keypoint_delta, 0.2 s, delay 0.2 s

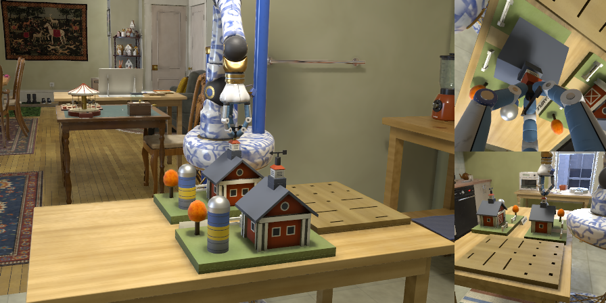R 28 261 1523, 2 100 -2, 33 -2 -94, 9, tips 0 -13 146, 12 6 147, -11 6 147. Base. Camera 488, 0 21 98, 100 -2 0

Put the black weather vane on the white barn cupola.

R500510500503500491497500509t500506498i490495495m510495495 B500500500
